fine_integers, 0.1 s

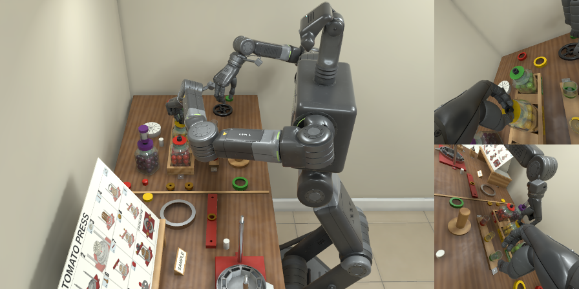R 329 -323 192, 0 0 -100, 63 78 0, 26, tips 15 26 124, 23 67 126, 6 67 125, -10 40 66, -21 39 60. L 492 -206 150, 0 0 -100, -70 71 0, 11, tips 15 -34 124, 25 -58 125, 6 -61 125, -10 -43 56, -22 -42 51. Base. Camera 132 1196 1191, 12 -77 -63, -99 -15 0
32875,-32256,19223,-10435,-29609,18,2643,1521,2602,12440,2327,6743,12559,594,6747,12541,-969,3996,6591,-2101,3877,5972,49193,-20641,15024,11963,-29028,-52,1130,1462,-3356,12416,2468,-5824,12524,612,-6147,12518,-966,-4295,5564,-2182,-4197,5053,0,0,0

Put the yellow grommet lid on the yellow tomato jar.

32870,-32261,19225,-10435,-29609,14,2642,1517,2614,12440,2323,6738,12560,592,6753,12538,-975,3991,6577,-2077,3870,5980,49185,-20626,15017,11967,-29029,-59,1665,1461,-3121,12419,2474,-6057,12524,623,-6386,12520,-977,-4318,5554,-2147,-4198,5047,-10,-26,1
